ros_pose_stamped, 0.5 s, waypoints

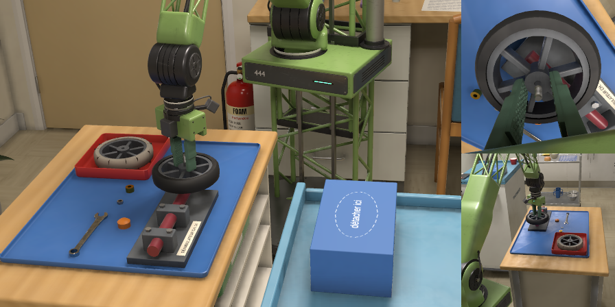R 825 104 834, 0 0 -100, 21 98 0, 30. Base. Camera 2039 1010 1600, -75 -49 -44, -52 85 -6
pose: {position: {x: 0.8254, y: 0.1044, z: 0.8344}, orientation: {x: 0.107, y: 0.994, z: -0.002, w: 0.000}}
gripper: {position: 0.0296}
base: {forward: 0.0000, left: 0.0000, turn_left: 0.000}

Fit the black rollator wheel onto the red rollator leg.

pose: {position: {x: 0.8254, y: 0.1044, z: 0.8304}, orientation: {x: 0.107, y: 0.994, z: -0.002, w: 0.000}}
gripper: {position: 0.0446}
base: {forward: -0.0001, left: 0.0003, turn_left: 0.000}
